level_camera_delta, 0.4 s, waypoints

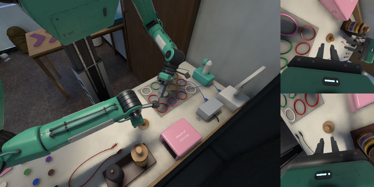R -41 556 299, 7 97 25, 33 22 -92, 24. L 79 546 424, -33 77 -54, -47 -63 -62, 21. Base. Camera 1479, -4 78 63, 100 5 0

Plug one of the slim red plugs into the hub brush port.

R408536434476462502500 L351480425473484520500 B500500500
